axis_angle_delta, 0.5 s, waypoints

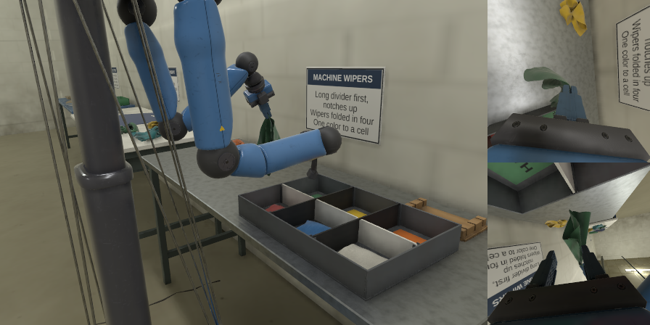R 477 -39 210, 28 90 -34, -95 30 0, 48. L 505 167 302, 50 23 -83, 85 -31 43, 2. Base. Camera -255 -911 512, 49 82 -29, 85 -53 -5

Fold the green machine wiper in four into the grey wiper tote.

right position: 0.0 0.0 0.0; rotation: 0.55 -0.80 0.24 0.1
left position: 0.0 0.0 0.0; gripper: 0.0
base: 0.0 0.0 0.0
